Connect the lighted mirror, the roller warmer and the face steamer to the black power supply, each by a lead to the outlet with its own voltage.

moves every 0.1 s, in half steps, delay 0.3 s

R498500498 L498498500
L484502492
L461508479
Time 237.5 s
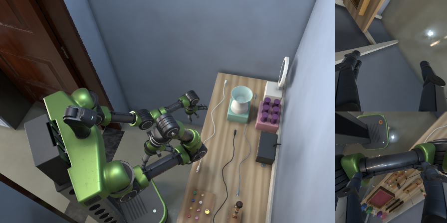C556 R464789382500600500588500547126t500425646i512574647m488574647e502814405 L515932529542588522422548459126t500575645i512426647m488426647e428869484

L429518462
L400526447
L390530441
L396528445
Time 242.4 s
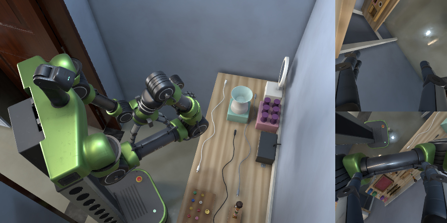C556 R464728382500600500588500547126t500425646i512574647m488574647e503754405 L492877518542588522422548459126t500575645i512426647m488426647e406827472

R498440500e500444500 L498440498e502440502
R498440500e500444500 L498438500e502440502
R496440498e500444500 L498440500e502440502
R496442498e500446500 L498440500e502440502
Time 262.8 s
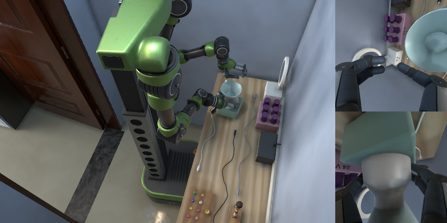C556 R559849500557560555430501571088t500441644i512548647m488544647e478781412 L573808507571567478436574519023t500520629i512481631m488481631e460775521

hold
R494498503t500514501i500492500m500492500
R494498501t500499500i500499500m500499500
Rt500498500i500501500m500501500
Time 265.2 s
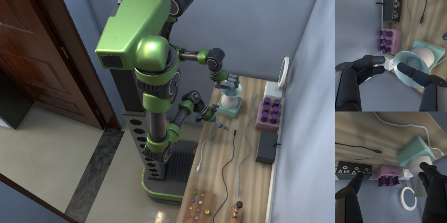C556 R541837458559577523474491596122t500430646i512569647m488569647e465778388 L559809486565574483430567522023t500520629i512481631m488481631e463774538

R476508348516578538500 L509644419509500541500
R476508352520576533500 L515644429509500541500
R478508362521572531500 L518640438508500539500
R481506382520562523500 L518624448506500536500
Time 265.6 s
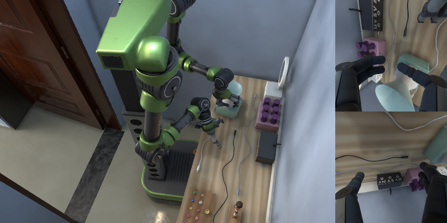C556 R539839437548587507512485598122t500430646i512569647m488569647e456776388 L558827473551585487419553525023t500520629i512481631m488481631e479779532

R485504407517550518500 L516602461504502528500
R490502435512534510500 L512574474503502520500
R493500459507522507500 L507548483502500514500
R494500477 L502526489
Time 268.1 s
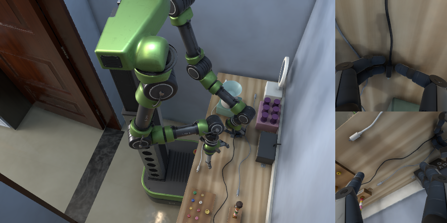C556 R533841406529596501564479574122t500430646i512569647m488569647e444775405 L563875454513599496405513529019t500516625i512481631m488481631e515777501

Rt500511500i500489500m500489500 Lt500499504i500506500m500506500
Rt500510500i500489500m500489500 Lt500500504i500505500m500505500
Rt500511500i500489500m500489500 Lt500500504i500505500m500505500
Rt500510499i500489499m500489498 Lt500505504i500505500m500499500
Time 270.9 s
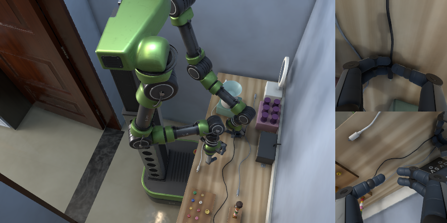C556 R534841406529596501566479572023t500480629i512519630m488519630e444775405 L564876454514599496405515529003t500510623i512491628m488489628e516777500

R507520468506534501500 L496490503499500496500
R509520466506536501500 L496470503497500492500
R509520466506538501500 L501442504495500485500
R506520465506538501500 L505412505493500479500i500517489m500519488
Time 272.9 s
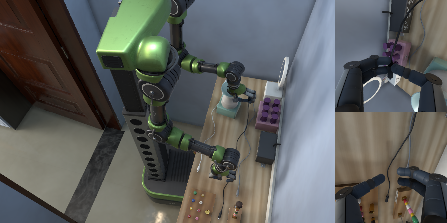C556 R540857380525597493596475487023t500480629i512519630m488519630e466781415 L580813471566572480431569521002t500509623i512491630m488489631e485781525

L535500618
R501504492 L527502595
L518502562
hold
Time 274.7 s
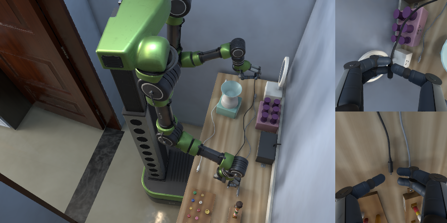C556 R545865379517598493592482466023t500480629i512519630m488519630e477781410 L592808503571567479436574519002t500509623i512491630m488489631e481780521

R498526502
hold
R500514500
R502512500t500496504
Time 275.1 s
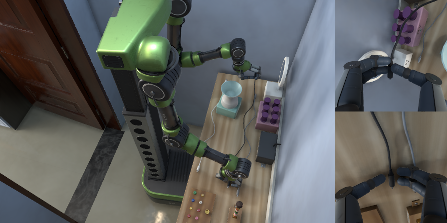C556 R548874382512599494592487463021t500481628i512519630m488519630e484781407 L592808503571567479436574519002t500509623i512491630m488489631e480780521

Rt500495505
hold
Rt500494506
Rt500498505i500496500m500496500
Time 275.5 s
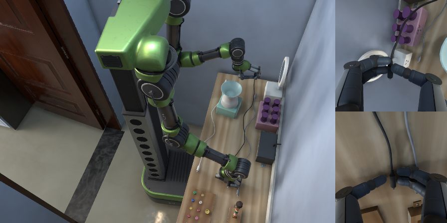C556 R547875382512599495592487463020t500483626i512519630m488519630e484781407 L591808503571567479436574519002t500509623i512491630m488489631e481780521

Rt500501504i500495500m500495500
Rt500501503
Rt500501503i500495500m500495500
Rt500501503i500495500m500495500
Ri500495500m500495500
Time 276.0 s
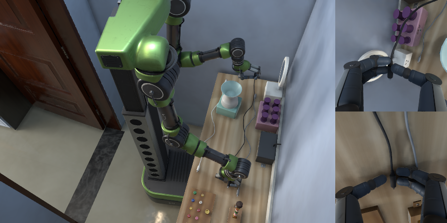C556 R547875383512599495592487463016t500484626i512517630m488517630e484781407 L591808503571567479436574519002t500509623i512491630m488489631e481780521

Rt500496504i500495500m500501500
Ri500498500m500501500
Rt500504499i500494497m500493497
Rt500513492i500489492m500486492
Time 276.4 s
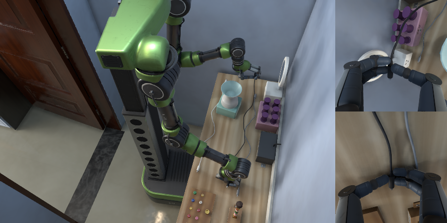C556 R547875383512599495592487463007t500488626i512512630m488512631e484781407 L592808503571567479436574519002t500509623i512491630m488489631e481780521

Rt500519486i500483488m500481488
Rt500517488
Ri500484490m500483490
Rt500515491
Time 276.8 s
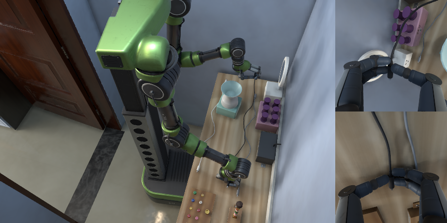C556 R548875383513599495592486463005t500489625i512509629m488511630e484781407 L592808503571567479436574519002t500509623i512491630m488489631e481780521

hold
hold
L498498498500502500500
L496498486504510499500
L493496471508520497500
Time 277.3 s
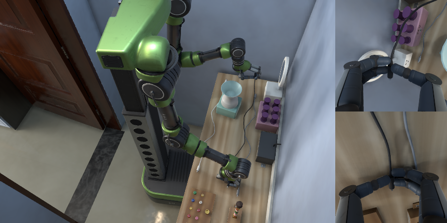C556 R548876382513599494592486463003t500490623i512509629m488511629e484781407 L592808503571567479436574519002t500509623i512491630m488489631e481780521

L489494447514538496500
R498502500 L484496428520552497500
R498488500499500496500 L483504418529562501500
R498470502496496490500 L484516415537568506500
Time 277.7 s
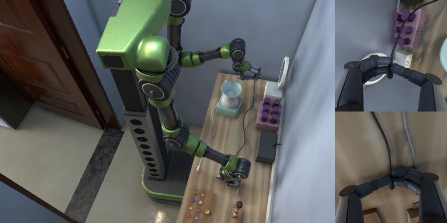C556 R548876382513599494592486463003t500490623i512509629m488511629e484781407 L591808501571567477437574524002t500509623i512491630m488489631e481780521

R502448512495484485500 L485530421546568511500
R506436525495470481500 L487542429551566516500
R511444545495450479500 L486554439556562519500
R516460560497434480500t500515490i500484490m500482488 L488562449560560521500
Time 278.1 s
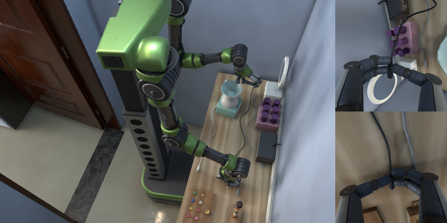C556 R548874382514599494592485464002t500491623i512509629m488511630e483781408 L589809490563571467447570548002t500509623i512491630m488489631e484781522

R521476569499422482500 L489572457562558522500
R524484575499416484500 L490580463564556522500
R526488575501414484500 L489590471564554522500
R525492577504414485500 L488598478563552524500
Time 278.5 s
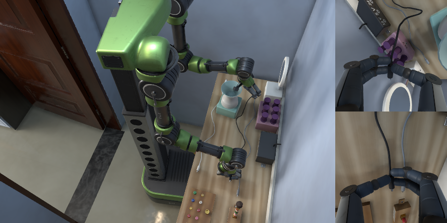C556 R550866389527596497596473489002t500491624i512508629m488511630e474781411 L587818479543586472467543584002t500509623i512491630m488489631e493781519

R525494577506416485500 L486608488563552526500
R525494577506416485500 L486616498561554527500
R527496577508416487500 L486628512559554529500
R526498575508414487500 L485636523553552530500
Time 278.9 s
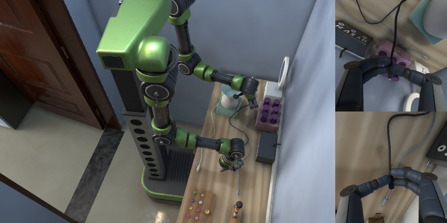C556 R555864401532594511589466531002t500490624i512508629m488510630e470781411 L585832475526596494490509599002t500509623i512491630m488489631e502781513

R529500576510414488500 L489628534543542526500
R528502574510416488500 L495614543531530519500
R532506570511420490500 L501588546518518511500
R536510559511428492500 L505566544
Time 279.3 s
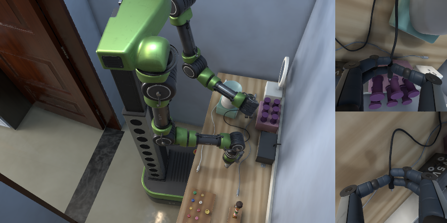C556 R559863413530591529565458564002t500490624i512508629m488510630e470781410 L583852477513597519519479596002t500509623i512491630m488489631e509779506

R541516538509448494500t500517488m500482488 L505544534
R539520518 L502528524
R533518503 L500516514
R524514496
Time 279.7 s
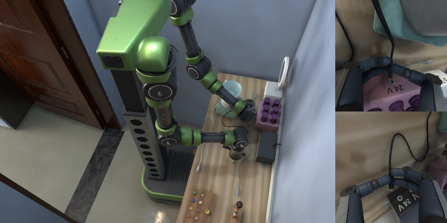C556 R564865423519588544532452582002t500490624i512508629m488510630e475781410 L584865484509596528530471591002t500509623i512491630m488489631e515777502

R514508496500498500500
R506504499
hold
hold
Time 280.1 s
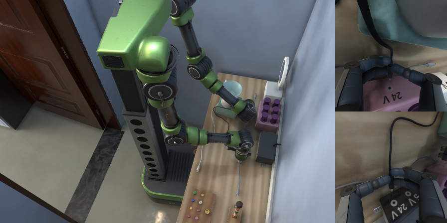C556 R569867424515587548524450583002t500490624i512508630m488510630e483781410 L584868486509596528530471591002t500509623i512491630m488489631e515777502

hold
hold
hold
R512498498500500502500
R527496494501500504500
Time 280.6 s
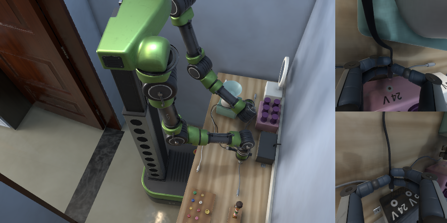C556 R569868424515587548524450583002t500490624i512508630m488510630e484781410 L584868486509596528530471591002t500509623i512491630m488489631e515777502

R543494491503500506500
R549494488503500508500
R545496489
R537496490501500504500
R527498494
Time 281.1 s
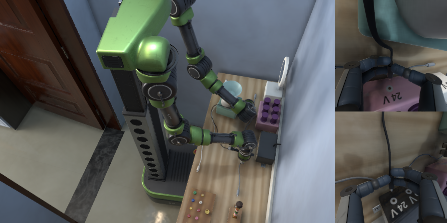C556 R572868424514587548524450583002t500490624i512508630m488510630e488781410 L584868486509596528530471591002t500509623i512491630m488489631e515777502

R523498494
R525498492
R529496491
R535494488
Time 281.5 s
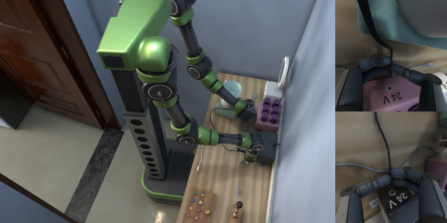C556 R579867422511586549526450583002t500490624i512508630m488510630e496779410 L584868486509596528530471591002t500509623i512491630m488489631e515777502

R540492485
R538492486 L502500500
hold
hold
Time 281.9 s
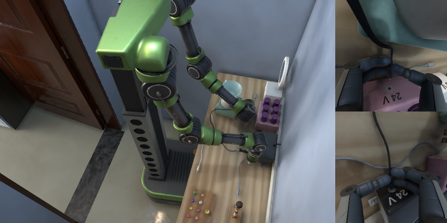C556 R581868421510587549526450583002t500491625i512508630m488510630e500778410 L584868486509596528530471591002t500509623i512491630m488489631e515777502

hold
hold
hold
R531492491
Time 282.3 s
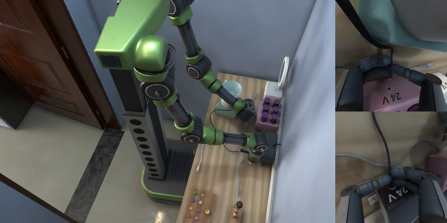C556 R582867421510587549526450583002t500491625i512508630m488511631e502778409 L583868486509596528530471591002t500509623i512491630m488489631e516777502

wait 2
R514496496t500515490i500486490m500483489
R498498498t500505497i500495496m500493495
R492500501t500494503i500507500m500505499
Rt500489504i500511501m500509500
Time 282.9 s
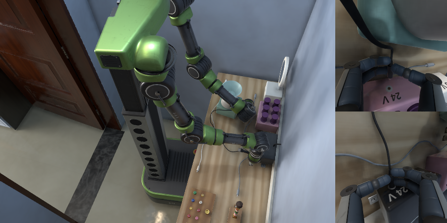C556 R582867420510587549526450583002t500490625i512508630m488511631e502778409 L584868486509596528530471591002t500509623i512491630m488489631e516777502

Rt500487505i500513501m500509500
Ri500508502m500507501
Rt500497501i500503500m500503500
R492494501
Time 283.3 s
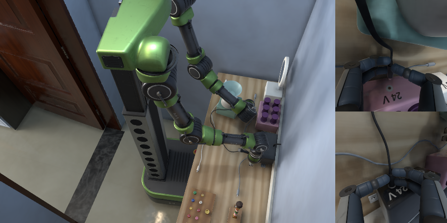C556 R583867420511587549526450583010t500487627i512512629m488514630e500778409 L584868486509596528530471591002t500509623i512491630m488489631e516777501

R482484501t500501500m500499500
R467470497500502500500t500501500
R449450488498510500500
R433436476496520503500
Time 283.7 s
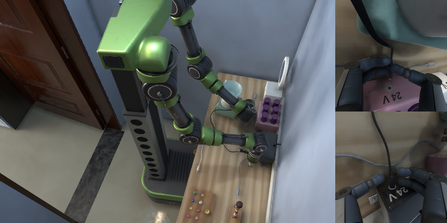C556 R582867420511587549526450583025t500478630i512520631m488520631e499779410 L584868486509596528530471591002t500509623i512491630m488489631e515777502

R434430454494542503500
R439434435491562506500
R448446417489578506500
R455458410487586508500
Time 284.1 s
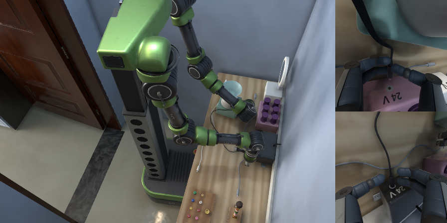C556 R576861419513587548529451582023t500479630i512519630m488519631e491780410 L584868486509596528530471591002t500509623i512491630m488489631e515777502

R458472405487588510500
R458482405488590512500
R458492405490590514500
R457500408490590514500
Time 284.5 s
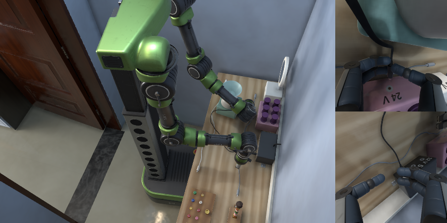C556 R568852408526590536557456569023t500479630i512519630m488519631e479781410 L584868486509596528530471591002t500509623i512491630m488489631e515777502

R459510407492590513500
R461518407492588515500
R461530407494588515500
R464538413496582515500
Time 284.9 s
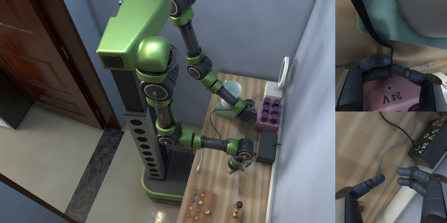C556 R562851393533593517585463537023t500479630i512519630m488519631e476781410 L584868486509596528530471591002t500509623i512491630m488489631e516777502

R468540424498572512500
R474534441500556510500
R481524458499540508500
R488516474501526506500
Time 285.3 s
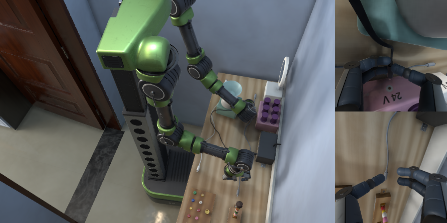C556 R557854378529596500595471495023t500479630i512519630m488519631e478781410 L584868486509596528530471591002t500509623i512491630m488489631e516777502

hold
hold
hold
hold
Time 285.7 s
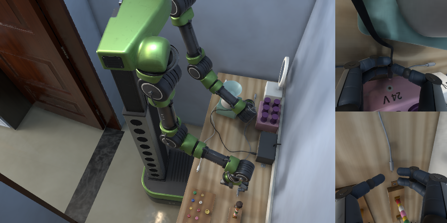C556 R553859370524597493593475472023t500479630i512519630m488519631e481781408 L584868486509596528530471591002t500509623i512491630m488489631e516777502

hold
hold
hold
R499498504
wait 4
